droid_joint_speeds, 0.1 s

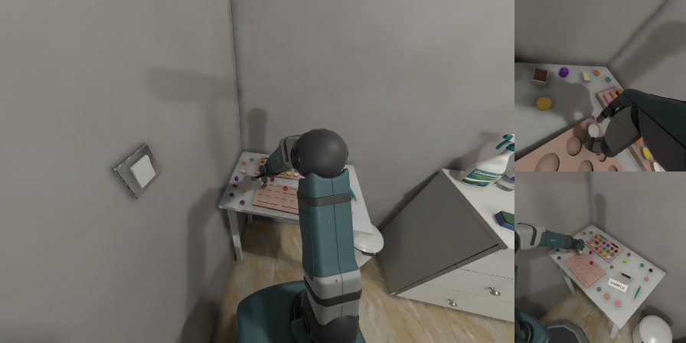R joints -2 29 111 3 0, 630 33 34, 0 0 -100, 100 3 0, 20, tips 15 22 124, 15 71 125, 7 44 65. Torso joints 530. Base. Camera 22 160 687, 72 -11 -68, -15 -99 0

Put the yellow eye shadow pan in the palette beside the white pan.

[0.00, -0.02, 0.00, 0.01, 0.00, 0.77, 0.000, 0.000, 0.000, 0.000, 0.000, 0.000, -0.005, 0.004, 0.016, 0.000, 0.000, 0.000, 0.00]
